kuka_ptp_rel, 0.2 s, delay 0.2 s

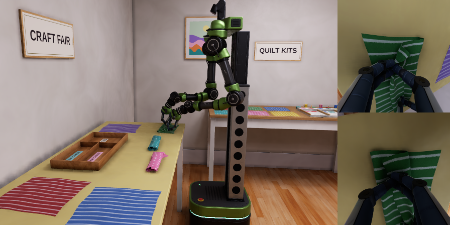R joints -32 -7 101 -25 -63 -138, 437 -48 817, 0 0 -100, -100 8 0, 0, tips 0 -2 143, 12 2 146, -12 3 145. L joints -25 -29 111 -37 -22 -137, 403 112 824, 41 -10 -91, 90 -14 42, 0, tips 0 6 146, 12 -6 147, -12 -6 147. Torso joints 689. Base. Camera 250 2167 1326, 8 -98 -18, -100 -8 1

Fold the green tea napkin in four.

R: PTP_REL {A1 -0.85, A2 -0.94, A3 0.81, A4 -0.47, A5 -0.26, A6 0.92}
L: GRIP(0.5)
